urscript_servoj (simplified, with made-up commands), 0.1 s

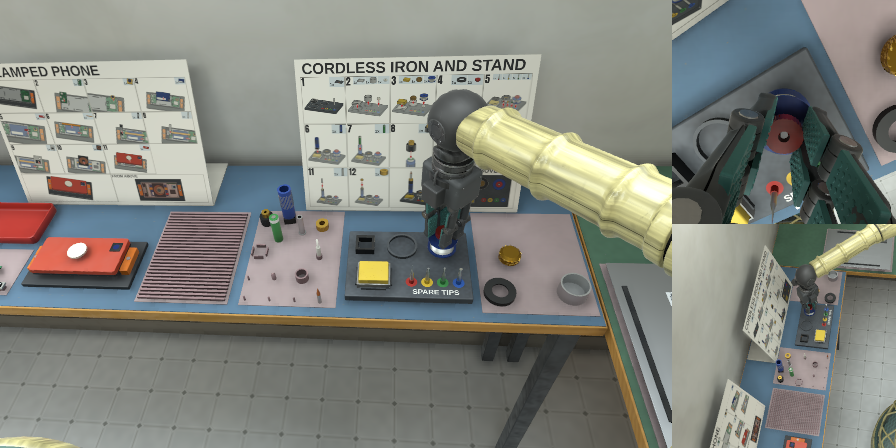R joints 110 30 71 98 -74 -79 -96, 756 -43 77, 0 0 -100, -35 -94 0, 23. Torso joints 488. Camera 181 -227 755, 54 39 -74, 52 -85 -7
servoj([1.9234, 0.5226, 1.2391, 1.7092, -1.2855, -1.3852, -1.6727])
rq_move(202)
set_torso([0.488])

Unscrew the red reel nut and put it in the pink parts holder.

servoj([1.8934, 0.5311, 1.2801, 1.7081, -1.3062, -1.4106, -2.1158])
rq_move(255)
